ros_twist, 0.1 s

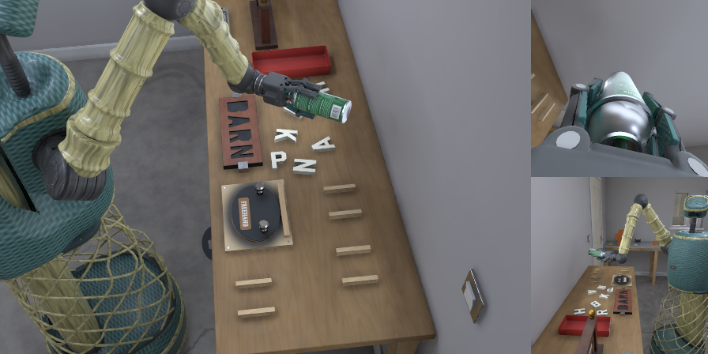R 736 -320 319, 51 -86 -1, 1 0 100, 64. Camera 6 -1323 1470, 31 56 -77, 85 -53 -4

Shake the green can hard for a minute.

twist: {linear: {x: -0.235, y: 0.381, z: 0.005}, angular: {x: 0.00, y: 0.00, z: -0.01}}
gripper: {position: 0.054}
